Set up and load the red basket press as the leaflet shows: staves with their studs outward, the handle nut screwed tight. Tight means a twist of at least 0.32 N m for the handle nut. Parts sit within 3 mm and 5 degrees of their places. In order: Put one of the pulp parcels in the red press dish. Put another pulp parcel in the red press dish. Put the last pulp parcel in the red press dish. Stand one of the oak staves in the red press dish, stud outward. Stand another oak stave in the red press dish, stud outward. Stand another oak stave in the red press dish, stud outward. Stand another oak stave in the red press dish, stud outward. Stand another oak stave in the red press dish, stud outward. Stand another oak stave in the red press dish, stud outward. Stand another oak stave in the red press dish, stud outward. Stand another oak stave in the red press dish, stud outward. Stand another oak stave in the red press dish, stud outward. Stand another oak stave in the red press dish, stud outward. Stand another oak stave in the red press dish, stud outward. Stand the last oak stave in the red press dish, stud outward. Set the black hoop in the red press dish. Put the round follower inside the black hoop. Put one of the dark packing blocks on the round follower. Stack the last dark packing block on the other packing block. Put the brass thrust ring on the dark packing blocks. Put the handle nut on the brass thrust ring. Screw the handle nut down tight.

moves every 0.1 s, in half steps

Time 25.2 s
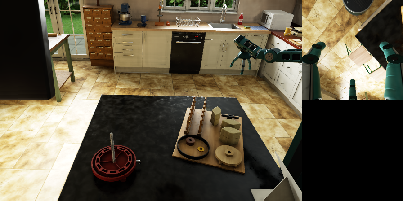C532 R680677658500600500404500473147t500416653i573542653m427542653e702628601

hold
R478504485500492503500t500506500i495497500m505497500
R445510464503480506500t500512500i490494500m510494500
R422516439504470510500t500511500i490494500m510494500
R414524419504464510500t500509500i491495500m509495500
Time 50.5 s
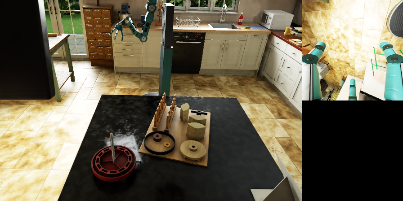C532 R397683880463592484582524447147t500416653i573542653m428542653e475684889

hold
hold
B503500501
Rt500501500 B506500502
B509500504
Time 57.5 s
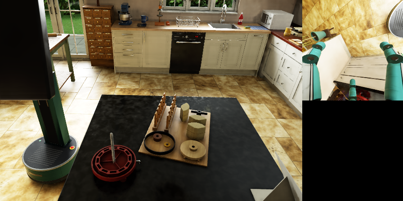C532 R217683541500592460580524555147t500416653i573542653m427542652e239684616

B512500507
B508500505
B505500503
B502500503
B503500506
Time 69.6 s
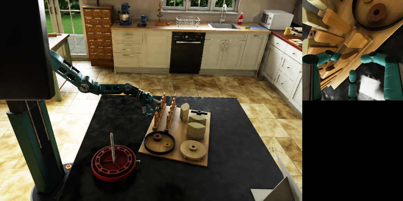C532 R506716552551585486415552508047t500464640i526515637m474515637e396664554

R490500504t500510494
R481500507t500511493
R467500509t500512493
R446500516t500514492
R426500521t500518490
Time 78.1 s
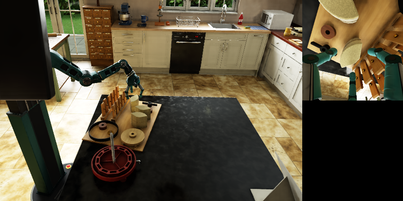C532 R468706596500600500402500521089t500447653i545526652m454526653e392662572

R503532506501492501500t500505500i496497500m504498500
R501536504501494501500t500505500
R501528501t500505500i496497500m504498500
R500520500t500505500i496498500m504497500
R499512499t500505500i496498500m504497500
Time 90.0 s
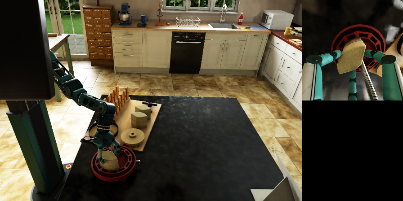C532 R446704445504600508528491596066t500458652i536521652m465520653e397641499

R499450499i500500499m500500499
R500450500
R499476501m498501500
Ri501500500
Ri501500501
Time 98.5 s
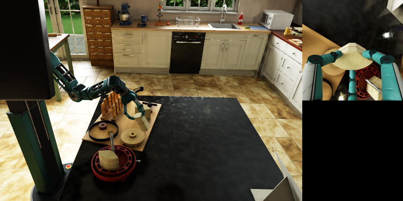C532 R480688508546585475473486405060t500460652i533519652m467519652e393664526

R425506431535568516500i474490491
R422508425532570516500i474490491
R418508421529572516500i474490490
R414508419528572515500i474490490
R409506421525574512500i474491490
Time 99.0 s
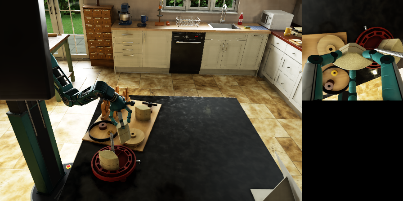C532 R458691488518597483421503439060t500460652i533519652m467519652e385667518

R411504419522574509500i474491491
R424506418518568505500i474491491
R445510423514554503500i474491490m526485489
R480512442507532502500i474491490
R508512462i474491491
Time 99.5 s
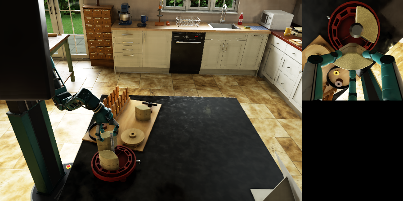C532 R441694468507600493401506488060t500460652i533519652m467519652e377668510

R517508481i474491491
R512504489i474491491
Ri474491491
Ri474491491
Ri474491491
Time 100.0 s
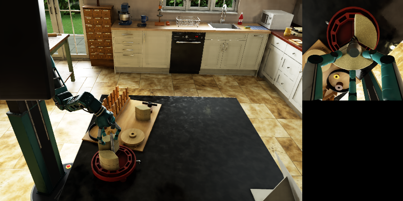C532 R444696465506599492401505488060t500460652i533519652m467519652e379667509

Ri474491491
Ri474492491
Rt499518495i474492491
R500496500499502501500i474492491
Ri474492491
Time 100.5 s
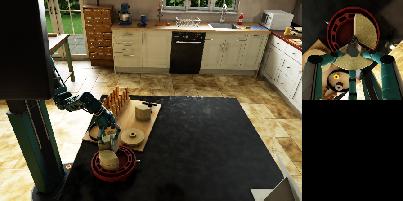C532 R444696465506599492401505489060t500460652i533519652m467519652e379667509

R500496500500500500500i474492491
Ri474492491
Ri474492491
R499498501i474492491
R500502500i474492491
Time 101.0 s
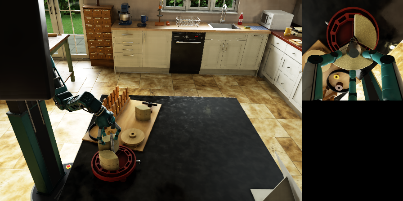C532 R444696465506599492401505489060t500460652i533519652m467519652e379666509

R501506499499500501500i474492491
R501506496i474492491
R501506499i474493491
R500508500i474493491
R499510501i474493491
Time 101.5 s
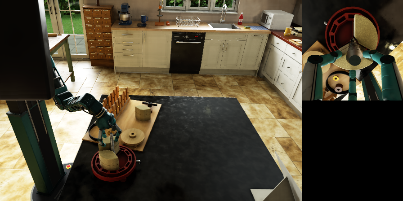C532 R445698464505599491401504489060t500460652i533519652m467519652e379667509

R500508500i474493491
R500508500i474493491
R499508501i474493491
R499508501t499518495i475493492
R500508500t499518495i475493492
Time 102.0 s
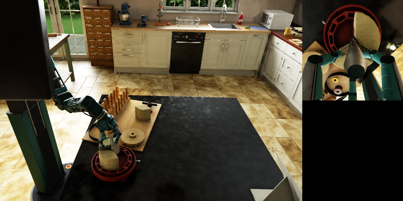C532 R445702464505599491401504489060t500460652i533519652m467519652e378667510

R500508500t499518495i475493492
R499508501t499518495i474493491
R499508501i474493491
Ri475493491
Ri475493492m525485490
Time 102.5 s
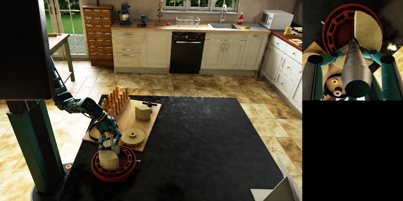C532 R445704464505599491401504489060t500460652i533519652m467519652e378668510

Ri475494492
Rt499517495i474494492
R500498500t499517495i474494492
Rt499517495i474494492
Rt499517495i475494492
Rt499517495i475494492
Rt499517495i475494492
Rt499517495i475494492
Rt499517495i475494492
Rt499517495i475494492
Rt499516496i479491493m523486491
Rt500507498i489498497m511494497
Rt500499500i500500501m500500501
Rt500499500i501500500m499500500
Rt500499500i501501500m499501500
Rt500499500
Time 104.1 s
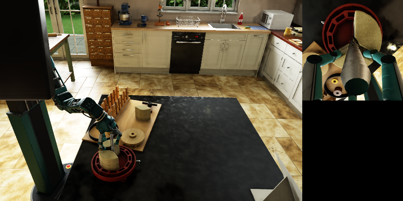C532 R445703464505599491401504489065t500458652i535520653m465520652e378668510

hold
R499480501
R499450501
R499450501
R500476500i501501500m499501500
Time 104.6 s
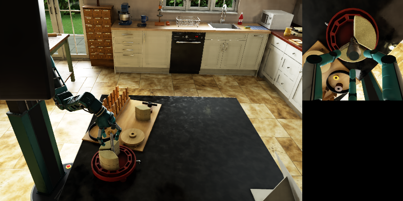C532 R444696464506599491401505489066t500457652i536521652m465520652e379666509

hold
R500500500
R501500501t500499500i501501500m498501500
R511490528500492500500t500494500i506504500m494504500
R527476566500480503500t500490500i509505500m490506500
R538468594500470503500m492505500
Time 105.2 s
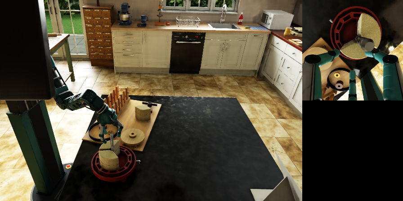C532 R447693470505599491402504482078t500452652i541524652m459524652e381666510

R543464605500466503500i505503500
R543462608503466503500
R543460608504464504500
R542462607503464503500
R543462605503466503500
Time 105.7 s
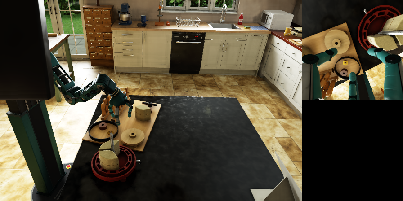C532 R457685496505600494411501455088t500447652i546526652m454526652e391663519

R543462608503466503500
R543462608503464503500
R543462608503464503500
R545462607503466503500
R543462608503466503500
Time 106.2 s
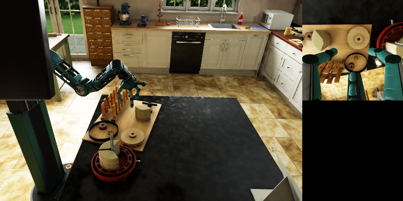C532 R470674527504600497432500427088t500447652i546526652m454526652e404654529

R542462607503466503500
R542462607503466503500
R543460608503466503500
R543462608503466503500
R543462605501466501500
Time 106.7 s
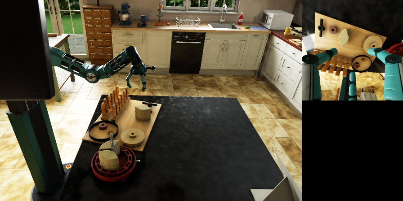C532 R481664556500600499458499409088t500447652i546526652m454526652e416638543

R531472576501474501500
R512486533
R501498504
hold
hold
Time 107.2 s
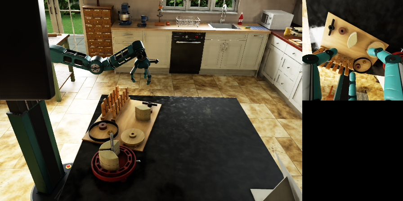C532 R485660566500600500468500405088t500447652i546526652m454526652e420629548

hold
hold
R503502500
R501502499
hold
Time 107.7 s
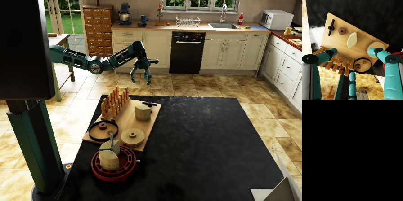C532 R486660566500600500468500405088t500447652i546526652m454526652e420629548

hold
hold
R500502500
R501508501e500510500
R500520500e500520500
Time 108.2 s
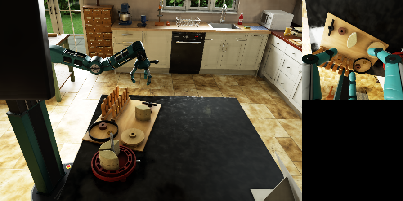C532 R486661565500600500468500405088t500447652i546526652m454526652e420630548

R500530500e500532500
R500540500e500542500
R500550500e500550500
R500558500e497554500
R500560500e497554500
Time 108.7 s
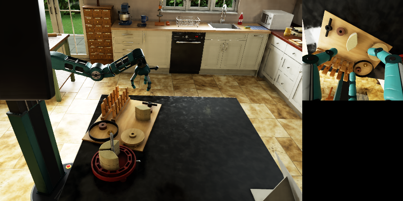C532 R486673565500600500468500405088t500447652i546526652m454526652e419641548

R500552500e497550500
R500544500e500546500
R500542500e500546500
R500544500e500546500
R500544500e500546500
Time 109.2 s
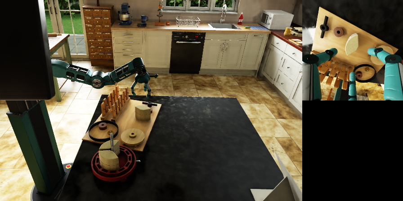C532 R486686565500600500468500405088t500447652i546526652m454526652e419654548

R500548500e500548500
R500546500e500548500
R500548500e499548499
R500546500e500548500
R500546500e500548500
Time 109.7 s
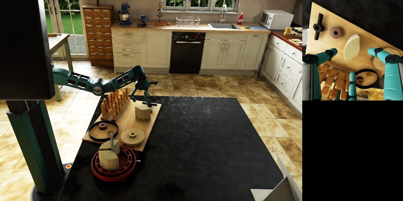C532 R486698565500600500468500405088t500447652i546526652m454526652e419666548

R500542500e500546500
R500532500e501540499
R500520500e501526499
hold
hold
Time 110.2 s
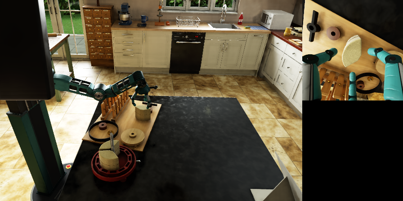C532 R486705565500600500468500405088t500447652i546526652m454526652e420674548

hold
hold
hold
R500502500
hold
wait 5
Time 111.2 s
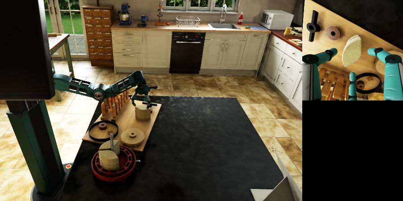C532 R486706565500600500468500405088t500447652i546526652m454526652e420674548

R497516500t500505500i496497500m504497500
R497532500
R497538500t500505500
R499530499501500499500t500505500i496498500m504498500
R500520500t500505500i496498500m504498500
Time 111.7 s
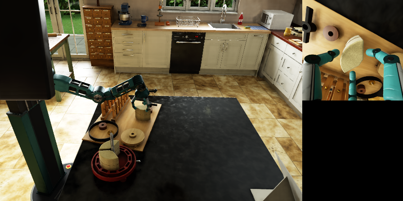C532 R485713565500600500468500405076t500454652i541524652m459523652e418679548

R500510500t500505500i496498500m504498500
R500504500t500505500i496497500m504498500
Rt500505500i496497500m504498500
Rt500505500i496497500m504498500
Rt500499500i496497500m504498500
Rt500501500i499499500m501499500
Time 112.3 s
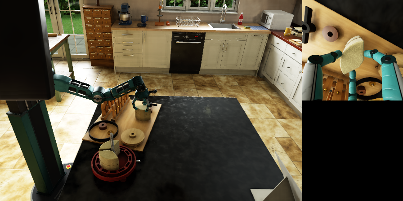C532 R485714565500600500468500405065t500459653i535520653m464521653e418679547

Rt500509498i490494497m510494497
Rt500518495i481489493m519489493
Rt500522493i475485490m525485490
Ri476486491m524486491
hold
Rm522487492
Rm522487492
hold
R499496501
hold
Ri478486491m522486492
Ri478485491m522486492
Ri478485491m522486492
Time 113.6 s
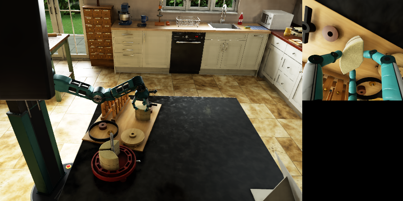C532 R485714565500600500468500405060t500461652i533519652m467519652e418680547

R501476496i478485491m521486492
R503440489500504500500i478485491m521486491
R511428459499514501500i478485491m521486491
R519446413497530503500i478485491m521485492
R522470376499542504500i478485491m521485492
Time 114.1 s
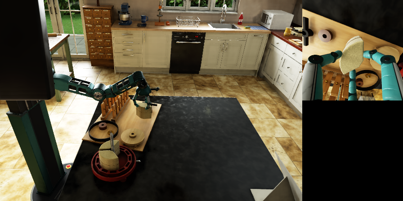C532 R487703557499600499458499409060t500461652i533519652m467519652e420672543

R522480362499544504500i478485491m521485492
R517484365497544503500i478484491m521485492
R508484367497544503500i478484491m521485492
R500482367497544503500i479484492m521485492
R493480365496542501500i479484492m521485492
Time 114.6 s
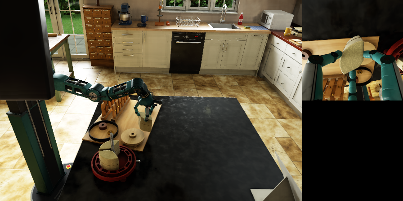C532 R491698517494600499423495436060t500461652i533519652m467519652e420662525

R485482364496542501500i479484491m521485492
R478484365496542501500i479484491m521485492
R473484368496540501500i479483491m521484492
R464482371497540503500i479483491m520484492
R457482372497540503500i479483491m520484492
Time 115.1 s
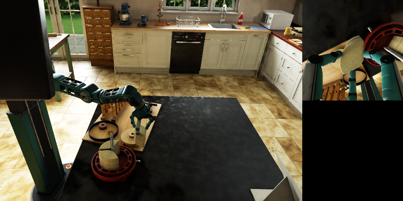C532 R483695482491600499405491469060t500461652i533519652m467519652e415653508

R451480375496540501500i479483491m520484491
R444486384496536501500i479483491m520484491
R438492401496530501500t500522493i479483492m520484492
R440500430496522501500i479483491m520484492
R452506468i479483491m520484492
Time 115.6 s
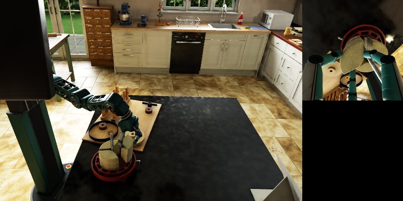C532 R469694457490600499401490496060t500461652i533519652m467519652e407654495

R465510492t500521493i479482491m520484491
R477508502i480482491m520484491
R487502501i480482491m520483492
Ri480482491m520483492
R497498500t500522493i480482491m520483492
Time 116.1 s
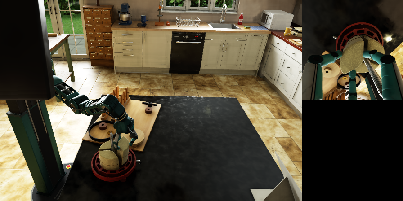C532 R464696456490599499401490496060t500461652i533519652m467519652e405662494

Ri480482491m520483492
R499496501t500521493i480482491m519483492
Ri480482491m519483492
Ri480482492m519483492
Rt500522493i480482492m519483492
Ri480482492m519483492
R497498500i480482491m519483492
R494502500t500521493i480482491m519483492
R490506501i480482491m519483492
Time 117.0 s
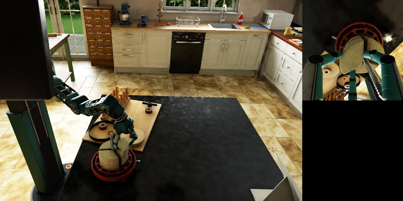C532 R464696456490599499401490496060t500461652i533519652m467519652e405663494

R490506501501500499500i481482491m519483492
R494506500t500522493i481482491m519483492
R497506500i481482491m519483492
R500508503i481481491m519483492
R500508503t500521493i481481491m518483492
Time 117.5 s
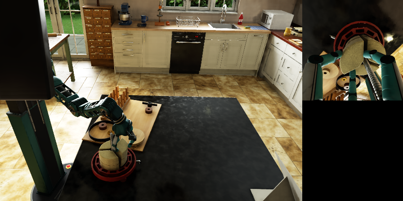C532 R463699456490600499401490496060t500461652i533519652m467519652e404666494

R501508501i481481491m518483492
R500508500i481481491m518483492
R499510501t500522493i481481492m518483493
R499510501i481481492m518483493
R499508501i481481492m518483493
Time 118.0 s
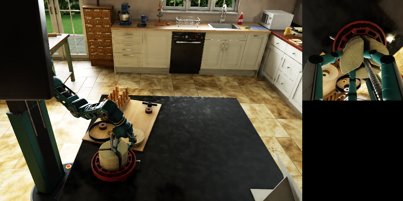C532 R463702456490600499401490496060t500461652i533519652m467519652e403668494

R499506501i481481492m518483492
R499506501i481481492m518483492
R499504501i481481492m518483492
Ri482481492m518483492
Ri482481492m518483493
R500498500i482481492m518483493
Ri482481492m518483493
R500500500t500517495i484487494m515488495
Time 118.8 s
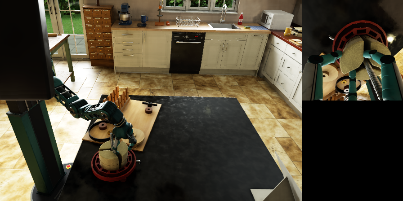C532 R463704457490600499401490496060t500461652i533519652m467519652e403670495

Rt500507498i494494498m506494498
Rt500499500i501500500m499500500
Rt500499500
Rt500499500i501501500m498501500
Rt500499500
hold
Ri501501500
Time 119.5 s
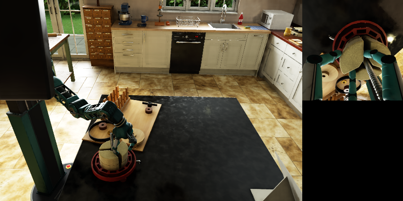C532 R463704457490600499401490496065t500458652i535520652m465520652e403669495

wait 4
R499502499i502501500
hold
hold
hold
R500492500e499494501
R500480500e499480501
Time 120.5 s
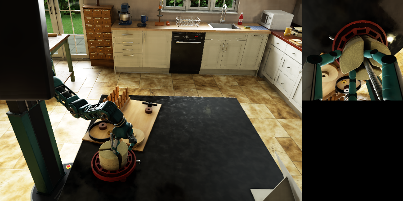C532 R463703457490600499401490496066t500458652i536521652m465520652e403669494

R500466500e499466501
R500454500t500501500e500456500
R500446500e501452499
R500450500t500501500m499500500e501456499
R500460500t500499500e500462500
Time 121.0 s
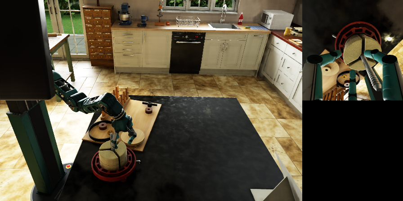C532 R463692456490600499401490496067t500459652i537521652m464521652e403658494

R500466500t500499500e499464501
R500460500e500460500
R500460500e500462500
R501466501e500466500
R501468501e499468501
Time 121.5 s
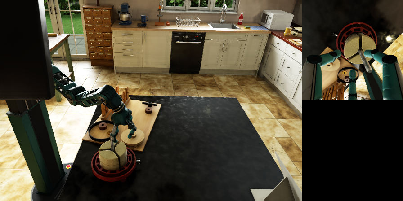C532 R463682456490600499401490496068t500458652i537521652m464521652e403648494

R500464500e499466501
R500462500e500464500
R500466500e499468501
R499470501e499470501
R500464500e499464501
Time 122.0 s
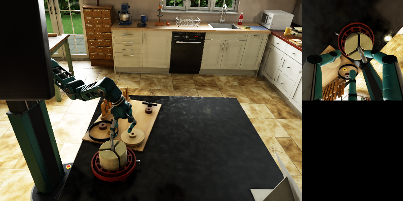C532 R463673456490600499401490496068t500458652i537521652m464521652e403640494

R500464500e500462500
R500462500e500462500
R500464500e500464500
R500464500e500466500
R500468500e499468501
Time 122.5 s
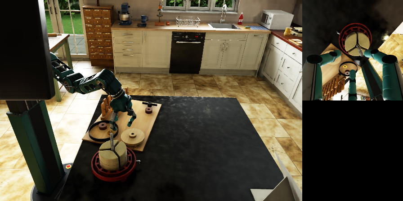C532 R463664456490600499401490496068t500458652i537521652m464521652e403630494

R500472500e499470501
R500480500e497474503
R500490500
hold
hold
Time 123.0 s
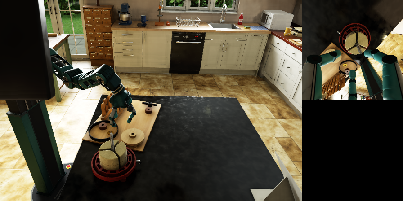C532 R463659456490600499401490496068t500458652i537521652m464521652e403625494

hold
hold
R508504543507490499500t500502500i499499500m502499500
R515512585514480500500t500508500i494496500m506496500
R519518615520472503500t500512500i490494500m510494500
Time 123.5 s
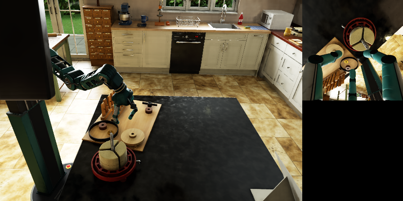C532 R464660465491600503401491488063t500460652i535520652m465520652e404628497

R519518626520466503500t500511500i490494500m510494500
R513520632518464505500t500503499i497498499m503498499
R508520632518464505500t500509497i489494496m511494496
R502518632517462503500t500501500i498499500m502499500
R496518631515462505500t500506499i493496499m507496499
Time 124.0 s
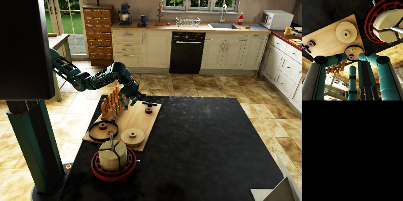C532 R467666503484597516412493453036t500473651i523513651m478513651e408637510

R491520631515460505500t500497502i503502503m497502503
R486520630514460503500t500503499i496498499m504498499
R481520630513460502500t500497501i503502501m496502501
R479520631513460502500i502501501
R476522631511462500500
